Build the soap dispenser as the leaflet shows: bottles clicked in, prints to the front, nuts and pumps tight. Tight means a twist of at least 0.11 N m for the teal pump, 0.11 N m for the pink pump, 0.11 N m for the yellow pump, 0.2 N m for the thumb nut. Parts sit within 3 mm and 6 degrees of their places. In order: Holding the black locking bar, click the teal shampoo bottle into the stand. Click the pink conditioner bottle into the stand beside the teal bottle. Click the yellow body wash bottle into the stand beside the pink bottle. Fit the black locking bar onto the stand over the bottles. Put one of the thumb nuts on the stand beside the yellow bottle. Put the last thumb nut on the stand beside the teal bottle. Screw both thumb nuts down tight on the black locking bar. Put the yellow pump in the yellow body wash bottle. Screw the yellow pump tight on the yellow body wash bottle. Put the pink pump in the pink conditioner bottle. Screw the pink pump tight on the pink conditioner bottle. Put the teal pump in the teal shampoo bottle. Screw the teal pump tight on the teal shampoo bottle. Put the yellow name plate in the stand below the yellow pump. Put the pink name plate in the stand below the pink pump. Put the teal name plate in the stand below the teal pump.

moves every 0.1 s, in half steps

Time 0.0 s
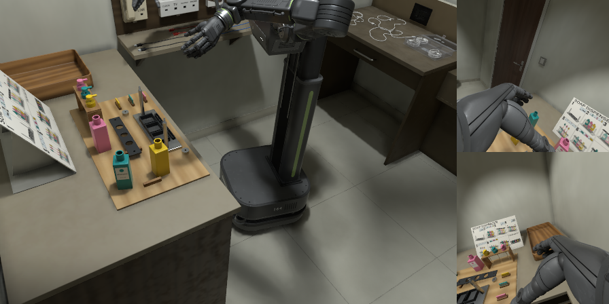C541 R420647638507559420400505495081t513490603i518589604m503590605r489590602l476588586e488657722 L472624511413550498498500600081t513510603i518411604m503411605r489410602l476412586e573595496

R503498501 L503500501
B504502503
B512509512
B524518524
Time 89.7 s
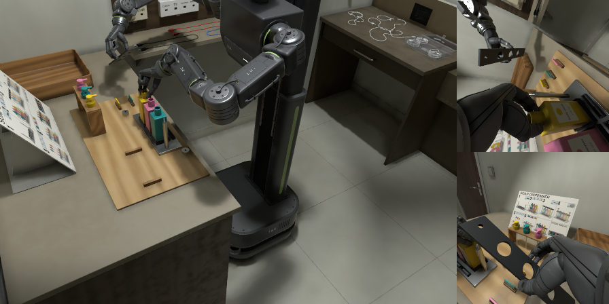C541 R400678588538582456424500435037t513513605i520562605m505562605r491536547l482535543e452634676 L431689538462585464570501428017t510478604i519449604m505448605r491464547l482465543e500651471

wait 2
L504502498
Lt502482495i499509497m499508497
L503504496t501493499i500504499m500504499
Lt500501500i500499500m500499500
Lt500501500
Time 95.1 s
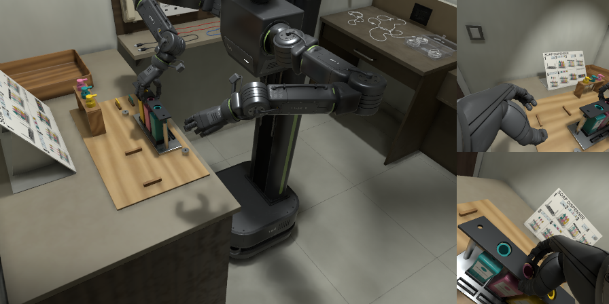C541 R438684524499600502414500449037t513512605i520562605m505562605r491536547l482535543e425614599 L483661459466576556586500551042t512488604i520433605m505434605r491466555l482467550e592629458

R502512504e505486491
R502512504e505486491
R502510504e505488491
R501510502e505490491
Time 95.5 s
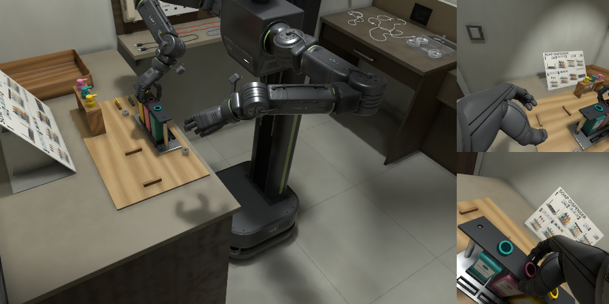C541 R438687524499600502414500449037t513512605i520562605m505562605r491536547l482535543e426612598 L483661459466576556586500551042t512488604i520433605m505434605r491466555l482467550e592629458

R501512502e505492491
R499512503e503498492
R500512504e500502496
R502510504
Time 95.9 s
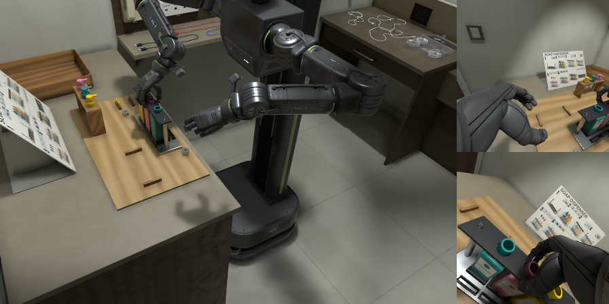C541 R438689524499600502414500448037t513512605i520562605m505562605r491536547l482535543e427611596 L483660459466576556586500551042t512488604i520433605m505434605r491466555l482467550e592629458

R502512504
R501512502
R501512502
R502498504
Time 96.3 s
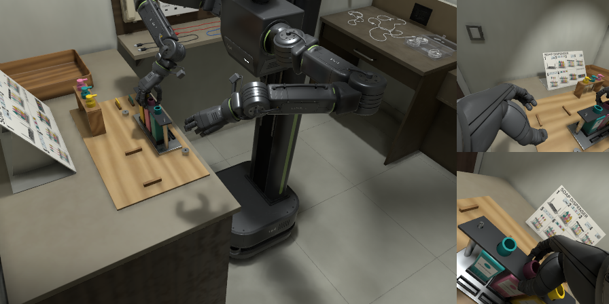C541 R438690524498600501414499449037t513512605i520561605m505561604r491536547l482535543e427612596 L483660459466576556586500551042t512488604i520433605m505434605r491466555l482467550e592629458

R502496504
hold
hold
hold
hold
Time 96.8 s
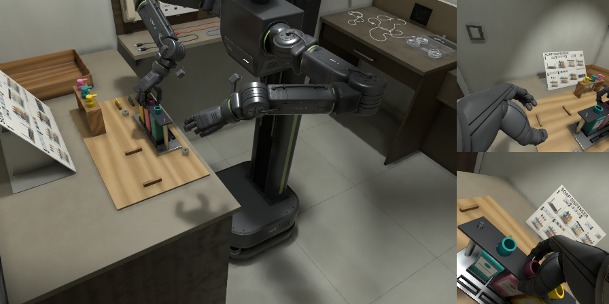C541 R438689524498600502414500449037t513512605i520561605m505561605r491536547l482535543e427612596 L483661459466576556586500551042t512488604i520433605m505434605r491466555l482467550e592629458

R499500503t501513498i499495499m500494498
Rt500499500i500499500m500499500
Ri500501500m500501500
R502496504t500499500i500502500m500502500
R502482504499496498500t500499500i500503500m500503500
R500464504499492498500t500498500i500503500m500503500
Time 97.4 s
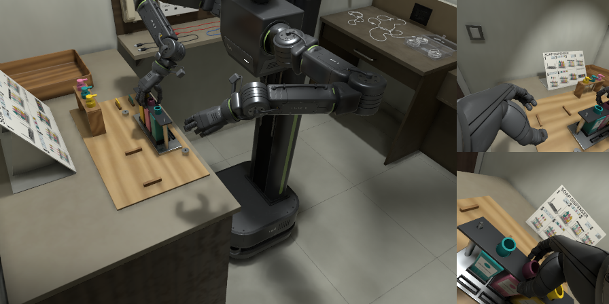C541 R438689524499600502415500448041t513509605i520563606m506563605r491536547l482535543e427612597 L483661459466576556586500551042t512488604i520433605m505434605r491466555l482467550e592629458

R492448511500484500500t500494500i500509500m500508501r500498502l500498502
R483442519498476501500i500510500m500509501r500499503l501498503
R463452535498468501500t500497500m500508500r500498506l500498504e496474586
R444466550499462498500e495486608
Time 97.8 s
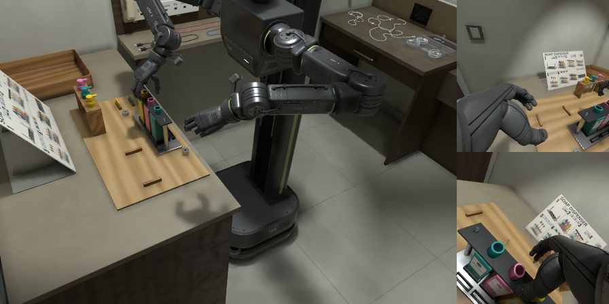C541 R436681526499600501420500440055t513504605i520572606m506571606r491535550l482533545e426607606 L483661459466575556586500551042t512488604i520433605m505434605r491466555l482467550e592629458

R423486567499456498500r500500503e496504628
R409504578499452498500r500500502l501500501e501520634
R402522583499450498500r500500502l501500501e504542631
R406534582497450499500l501500501e508554616
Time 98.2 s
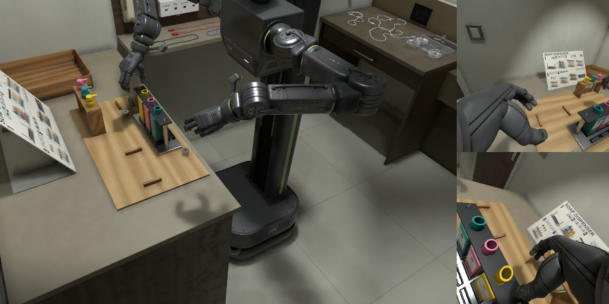C541 R420680539500600501442501419057t513504605i520574606m506574605r491534554l482533548e426610628 L483661459466575556586500551042t512488604i520433605m505434605r491466555l482467550e592629458

R419550571498454501500l500500501e506558583
R434566557498458501500l500500501e503564558
R453586542500466500500l500500502e497562526
R471600527500472500500e492558502
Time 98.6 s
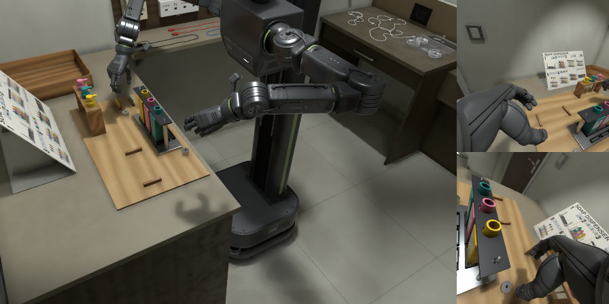C541 R408691549501600500464500407057t513504605i520574606m506574605r491534555l482533549e427620640 L483660459466576556586500551042t512488604i520433605m505434605r491466555l482467550e592629458

R485600516501478502500e490556489
R494590507501484502500e491552485
R502566504500490500500e493542490
R503544501500494500500
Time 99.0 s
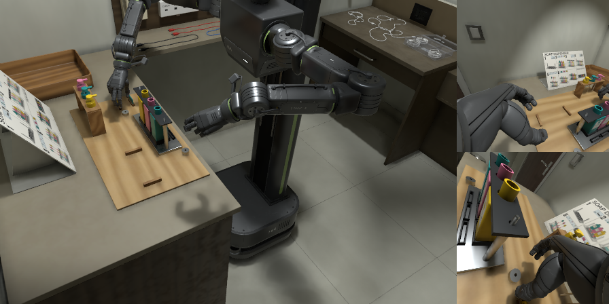C541 R406705551501600500474501403057t513504605i520574606m506574605r491534555l482533550e426629639 L483661459467576556586500551042t512488604i520433605m505434605r491466555l482467550e592629458

R502522504
R501510502
hold
hold
